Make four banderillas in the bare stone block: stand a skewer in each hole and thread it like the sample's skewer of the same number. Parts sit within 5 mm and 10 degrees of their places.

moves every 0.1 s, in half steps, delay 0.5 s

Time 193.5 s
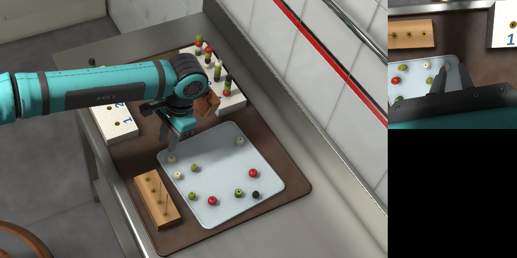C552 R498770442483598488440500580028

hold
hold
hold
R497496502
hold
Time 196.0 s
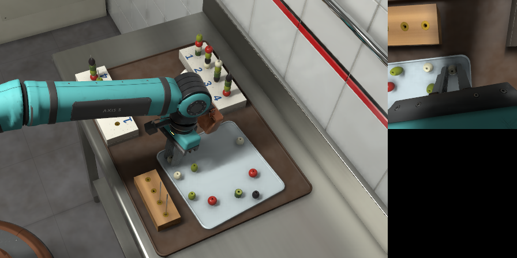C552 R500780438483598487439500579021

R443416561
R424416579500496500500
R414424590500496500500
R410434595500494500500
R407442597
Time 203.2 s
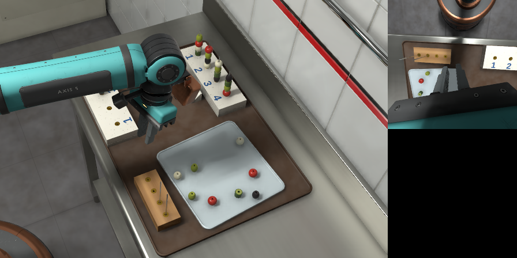C552 R486742426484598487432499574017

hold
hold
hold
hold
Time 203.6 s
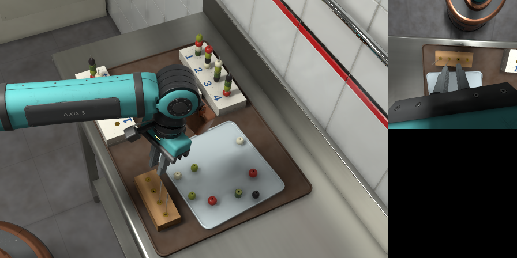C552 R493744406484598487432499574017

hold
hold
R497498502
R495498503
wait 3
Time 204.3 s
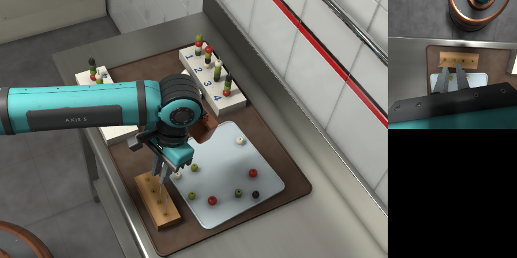C552 R494745403484598486432499574017

R497516499
R498534501
R498542501
R498538501
R498526501
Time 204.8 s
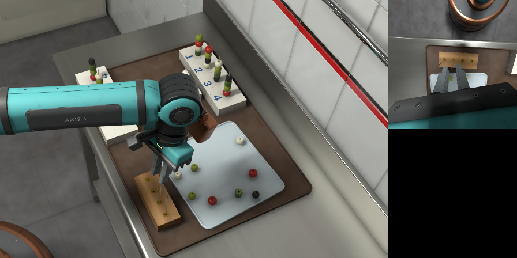C552 R494745404484598486432500574017

R497514499
R497506499
hold
hold
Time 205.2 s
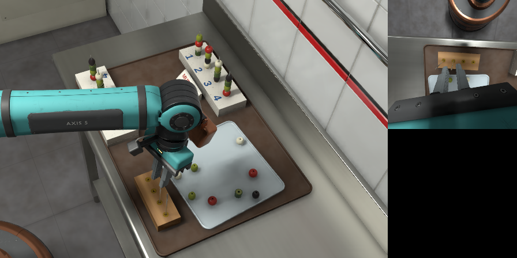C552 R494751404484598486432499574017

R498498501499500498483
hold
hold
R496496500500500500500
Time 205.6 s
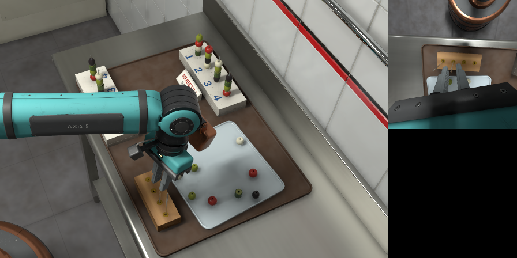C552 R494754404484598486432499574017

hold
hold
hold
R497480499
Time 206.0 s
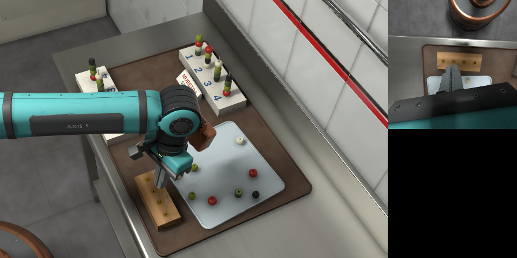C552 R494754404485598486432500574002

R497462502
R494446506
R488444519
R473452547
R456464578
R443474603
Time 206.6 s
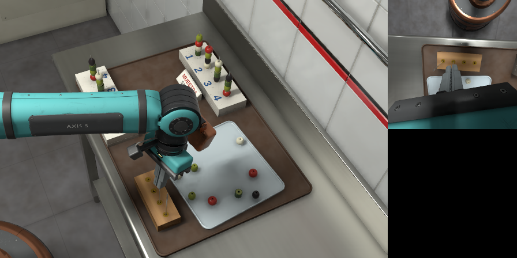C552 R494753404485598486432500574001

R436484614
R436490617
R434492618
R435494620
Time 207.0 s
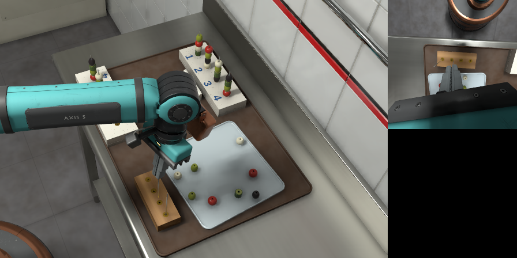C552 R493745407485598486432500574001

R435496620
R435498620
R434500618
R435500620
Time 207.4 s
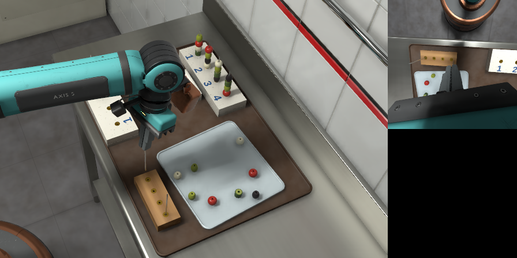C552 R483742424485598485432501573001

R435504620
R437506616
R441510607
R452514583
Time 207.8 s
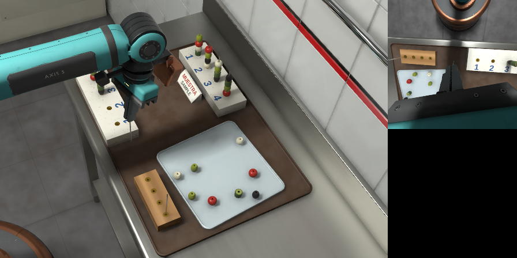C552 R473741444485598485432501573001

R467516558
R483512529
hold
hold
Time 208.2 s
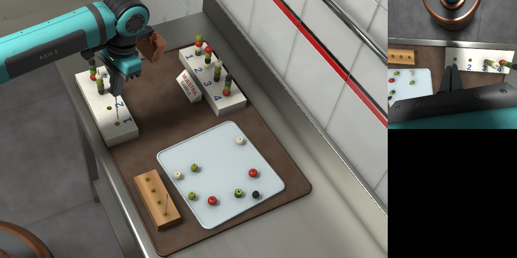C552 R462742464485598485432501573001

hold
hold
hold
hold
